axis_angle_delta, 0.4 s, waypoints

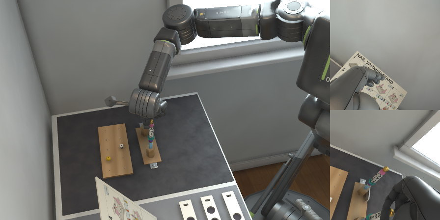R 386 -432 156, -1 0 -100, -79 -61 0, 0, tips 18 39 104, 20 50 105, 6 45 62, -10 43 56, -22 42 51. L 511 105 387, -5 -98 -18, -100 5 1, 96, tips 15 12 123, 21 -106 124, 4 -106 125, -13 -107 122, -28 -104 102. Base. Camera 944 234 1088, -48 -51 -71, -73 69 0

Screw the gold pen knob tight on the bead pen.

right position: -0.1 0.1 -0.2; rotation: 0.46 0.04 0.88 0.4; gripper: 0.8; thumb: -0.1 -1.0 0.2; index: -0.2 1.4 0.3; middle: 0.0 -0.1 1.2; ring: 0.0 -0.2 1.0; little: 0.1 -0.3 0.9
left position: 0.1 0.1 0.0; rotation: -0.89 -0.45 -0.10 0.1
base: 0.0 -0.1 0.0
